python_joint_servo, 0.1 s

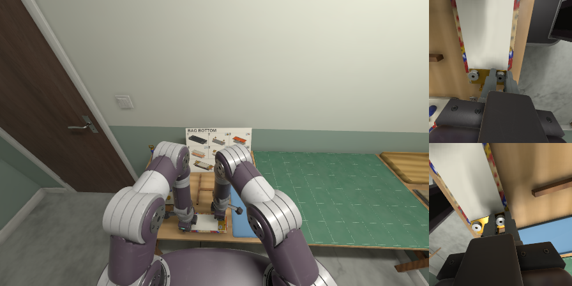R joints -30 54 17 106 -1 4 -51, 353 -17 43, -1 -1 -100, 99 -13 -1, 19. L joints -12 37 44 109 1 -10 -87, 302 138 43, 0 0 -100, -99 15 0, 19. Torso joints 799. Base. Camera 25 3 880, 72 2 -69, 3 -100 0
right.servo_j([-0.532, 0.942, 0.297, 1.841, -0.011, 0.071, -0.892])
right.gripper.move(0.019)
left.servo_j([-0.211, 0.646, 0.767, 1.902, 0.017, -0.177, -1.523])
left.gripper.move(0.019)
torso.move(0.799)
base.move(0.000, 0.000, 0.000)

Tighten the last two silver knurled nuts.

right.servo_j([-0.534, 0.952, 0.274, 1.859, -0.025, 0.064, -0.393])
right.gripper.move(0.010)
left.servo_j([-0.209, 0.643, 0.769, 1.904, 0.009, -0.178, -2.003])
left.gripper.move(0.010)
